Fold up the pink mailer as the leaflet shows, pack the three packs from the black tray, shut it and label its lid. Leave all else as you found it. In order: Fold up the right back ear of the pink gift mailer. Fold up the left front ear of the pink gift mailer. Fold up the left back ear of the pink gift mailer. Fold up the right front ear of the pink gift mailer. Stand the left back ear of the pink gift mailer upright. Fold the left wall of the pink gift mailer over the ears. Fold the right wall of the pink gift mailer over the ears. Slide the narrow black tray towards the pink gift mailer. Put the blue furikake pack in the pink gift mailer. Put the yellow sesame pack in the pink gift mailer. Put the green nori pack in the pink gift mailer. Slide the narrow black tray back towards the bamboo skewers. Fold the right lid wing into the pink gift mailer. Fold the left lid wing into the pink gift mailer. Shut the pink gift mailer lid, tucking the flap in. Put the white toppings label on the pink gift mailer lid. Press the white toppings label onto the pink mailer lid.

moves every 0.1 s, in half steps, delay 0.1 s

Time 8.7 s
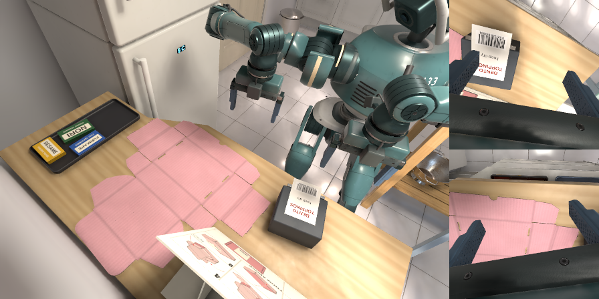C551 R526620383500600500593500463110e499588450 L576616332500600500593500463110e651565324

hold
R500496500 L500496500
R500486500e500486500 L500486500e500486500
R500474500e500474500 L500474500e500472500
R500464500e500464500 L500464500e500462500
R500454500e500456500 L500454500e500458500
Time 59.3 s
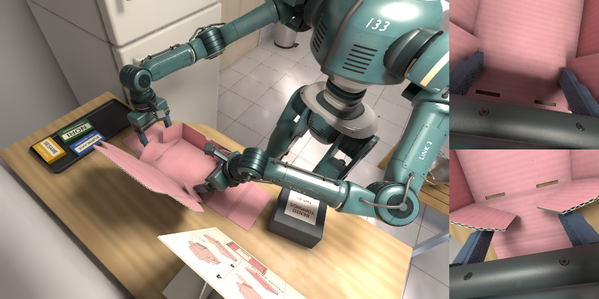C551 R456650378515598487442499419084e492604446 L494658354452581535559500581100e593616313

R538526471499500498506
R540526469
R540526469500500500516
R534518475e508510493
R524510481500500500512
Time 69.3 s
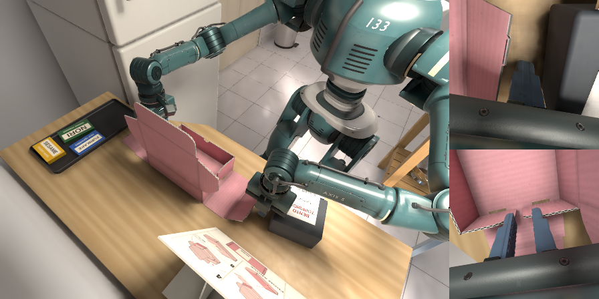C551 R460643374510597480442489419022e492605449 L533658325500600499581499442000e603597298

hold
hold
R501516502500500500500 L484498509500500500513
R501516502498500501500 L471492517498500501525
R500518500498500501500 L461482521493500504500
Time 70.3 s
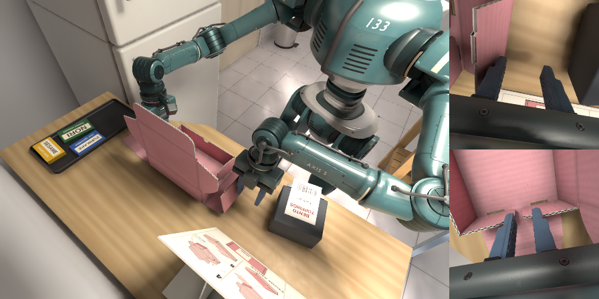C551 R460643374508597476442485420022e492606451 L522645331491599486581499442049e593595301

L453460523480500514500
L450472525479500515500
L445484528477500516500
L441494530478500518500
L441506530480500517500
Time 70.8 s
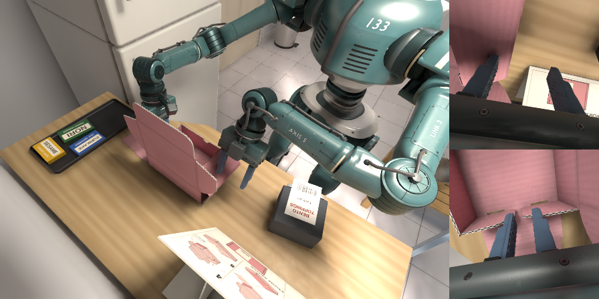C551 R460643374508597476442485420022e492606451 L508637339477591467581499442064e580590307

L447518529479500515500
L454530525480500514500e462508541
L465538519485500511491
L480540509491502505500
L492540502498502501488
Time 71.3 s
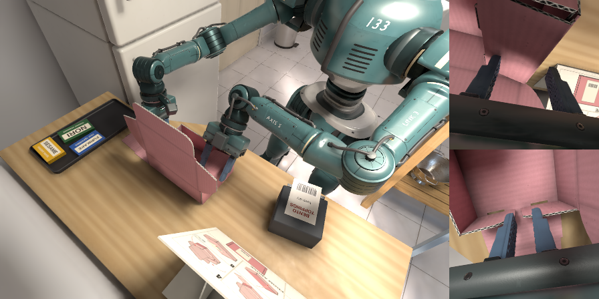C551 R460643374508597476442485420022e492606451 L497643345466581452581499442055e569592318

L501538497
L506538494499500498493
L508536493498500497500
L506532494497500495492
L504522495
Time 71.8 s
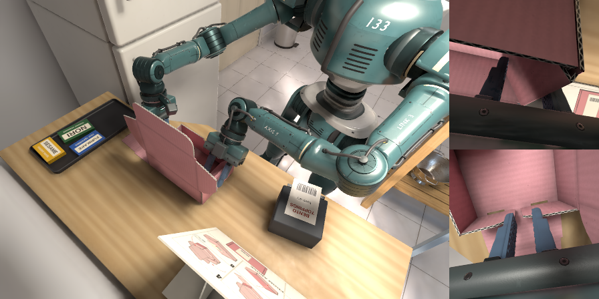C551 R460643374508597476442485420022e492606451 L498652345467580451581498442037e569597320

L501514497501500497490
L504506495498500497490
R499518503 L502502496498500497490
L504500495497498495500
L503500494497498495490
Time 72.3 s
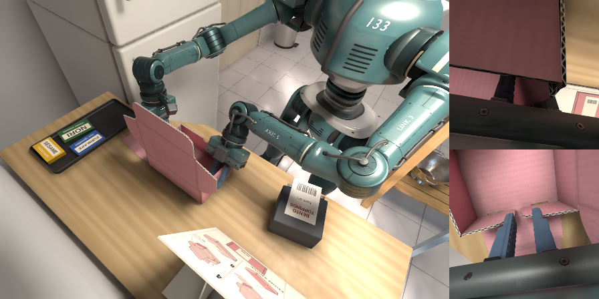C551 R460643374508597476442485420022e492606451 L499654344468581450581495441020e570598319

L503502494496498493500e491492505
L500506496494498494500e487494510
L500514496494498494500
L501522497
L501530497495496496492
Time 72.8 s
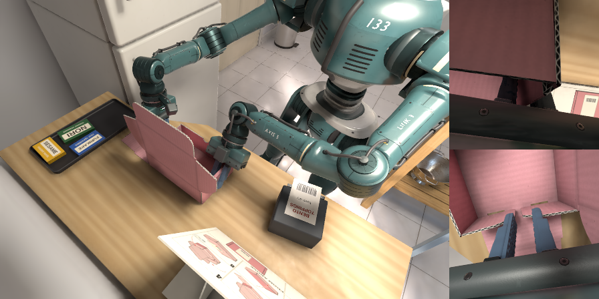C551 R460643374508597476442485420022e492606451 L500654343470581449580493441015e570597319

L499536498497496495504
L499538498
hold
hold
hold
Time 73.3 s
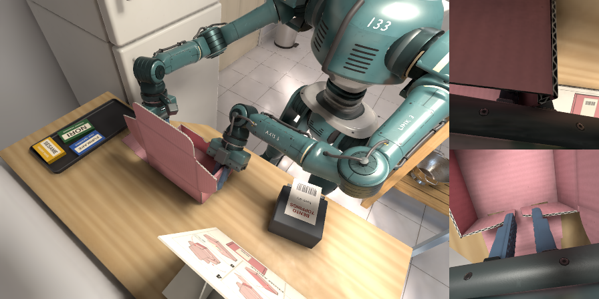C551 R461643373508597476442484420022e492606451 L500656343470581449580493441012e570598319

L496528498495498496500
hold
hold
L496532498494498494507
L498536497493498492500
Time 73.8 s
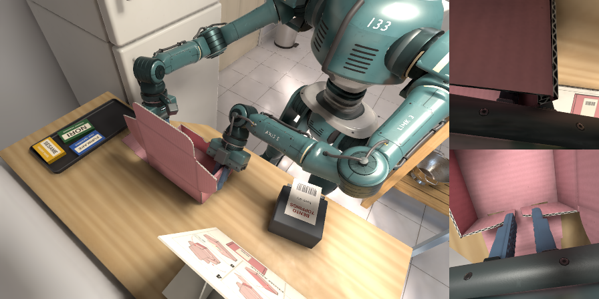C551 R461643373508597476442484420022e492606451 L500656343470581449580493441012e570598320

L498540497490498492507
L498542497489498490507
L498542497488496488507
L498542497486496488507
L500540496486494488507
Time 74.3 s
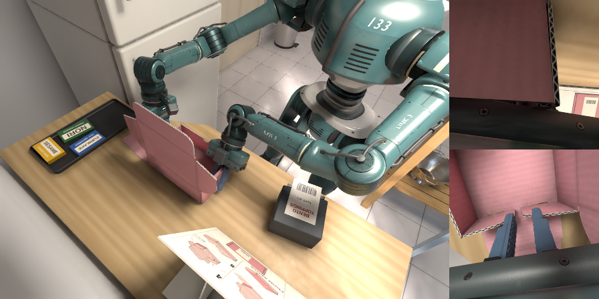C551 R461643373507597476442484420022e492606451 L501657343473581448579488440015e569598321

L500540496486494488507
L500540496487494489507
L498538497488492491507
L496534498492492498500
L495528499499492505510
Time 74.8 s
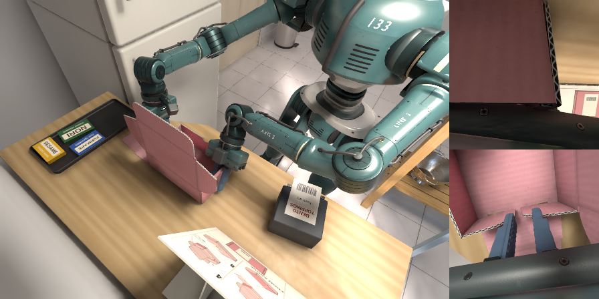C551 R461643373507597476442484420022e492606451 L501657343475581447578484440017e568598322

L495520499502494511503
L494508497500494512497e504500495
L495506496496496509500
hold
L498510497496498500497
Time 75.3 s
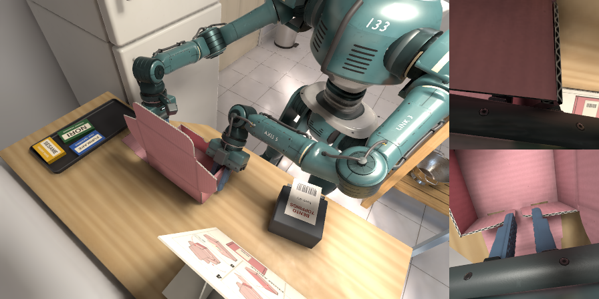C551 R460643374508597476442485420022e492606451 L500656343470582450580493441023e570598320

hold
L498510497497498502500
hold
hold
R499490503503500498518 L498510497499498503500
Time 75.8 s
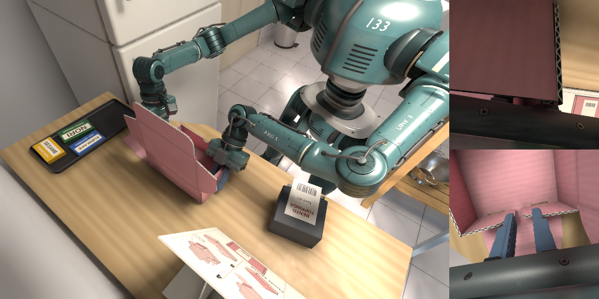C551 R460643374508597476442485420022e492606451 L500656343471581450581493441020e570598320

R496466505503500498538 L498510497500498504500
R480468517502496499500 L498508497501500506500
R462482529501486502500 L500508496501500506489
R454496536500460504500
R455502538500434507500 L500510496498500504500
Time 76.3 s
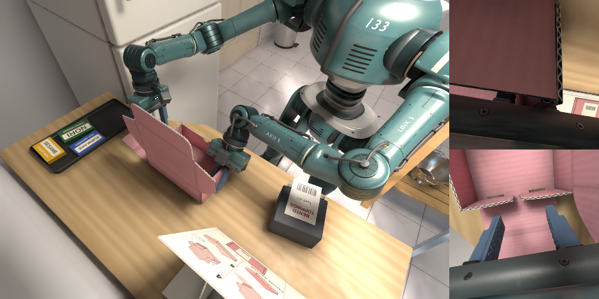C551 R455637378509597478450486415059e490602452 L500656343468582452581497442013e571598319

R458508539499424510500 L500510496
R458514539499420510500
R460522538501420509500
R461526537500420512500
R465532535500420512500
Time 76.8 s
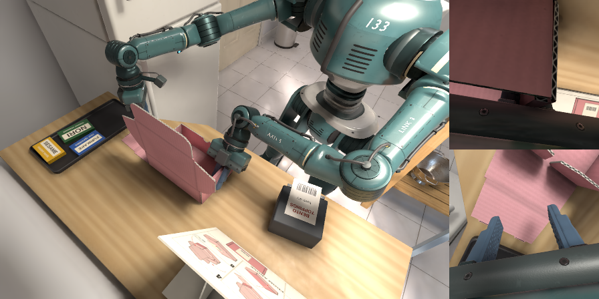C551 R444641389512598486521483404060e488596452 L500656343467581452581498441010e572598318

R468536533499422510500
R478546522499420510500
R488554512502426511500
R495558503501454506500
R498554501
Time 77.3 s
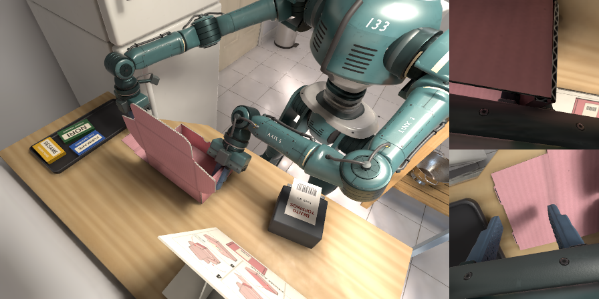C551 R438653395508599493579489440060e488596451 L500656343467581452581498441010e572598318

R498534501
R499512498
L500510496497498499500
hold
hold
R502508496e500498504
